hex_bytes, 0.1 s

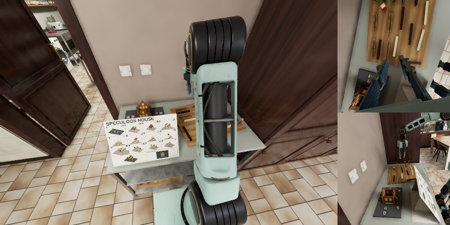R 154 427 627, 16 98 14, 63 0 -77, 33. Base. Camera 743, 0 70 72, 100 0 0

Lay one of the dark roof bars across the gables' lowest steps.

8608C38E17DF7EE89CC2F800800800
